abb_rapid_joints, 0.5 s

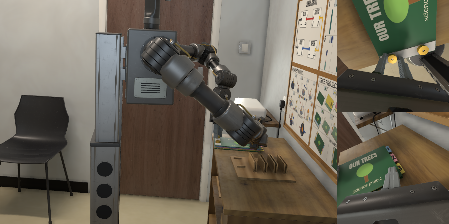R joints 51 7 -83 74 -15 -18 -124, 577 152 32, 41 75 -51, 88 -48 0, 0. L joints 87 42 -118 116 -64 -14 -60, 420 288 38, 0 0 -100, -67 -75 0, 32. Torso joints 771. Base. Camera -36 -1546 544, 11 97 -21, 99 -10 5
T_ROB_R: MoveAbsJ [51.1,6.8,-83.1,73.7,-14.6,-17.6,-123.5], vmax, fine, tool0;
T_ROB_R: g_MoveTo 0.0;
T_ROB_L: MoveAbsJ [87.3,41.7,-117.7,116.3,-63.9,-14.5,-59.9], vmax, fine, tool0;
T_ROB_L: g_MoveTo 32.1;
Set_torso [771.0];
Set_base [0.0,0.0,0.0];

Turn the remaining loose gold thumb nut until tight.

T_ROB_R: MoveAbsJ [51.0,6.4,-83.4,72.5,-15.2,-17.4,-123.4], vmax, fine, tool0;
T_ROB_L: MoveAbsJ [85.0,42.5,-114.1,115.8,-66.4,-14.9,6.9], vmax, fine, tool0;
Set_base [-0.1,0.0,0.0];
